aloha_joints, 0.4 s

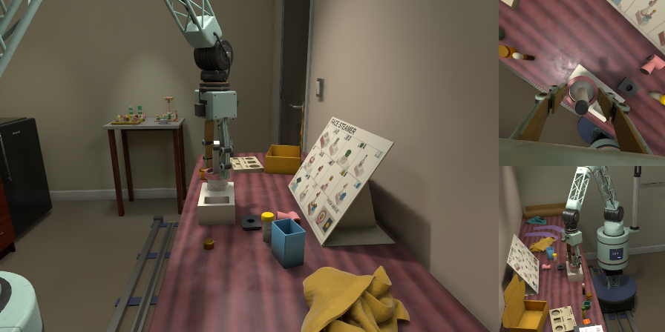R joints 38 28 113 0 39 -157, 566 -417 125, 0 0 -100, -87 -49 0, 80. Torso joints 21. Base. Camera -388 -441 423, 95 -8 -29, -8 -100 0
[0.660, 0.494, 1.966, -0.003, 0.681, -2.738, 0.46, 0.021, 0.000, 0.000, 0.000]

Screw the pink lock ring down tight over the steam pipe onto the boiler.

[0.660, 0.505, 1.973, -0.003, 0.662, -2.738, 0.40, 0.021, 0.000, 0.000, 0.000]
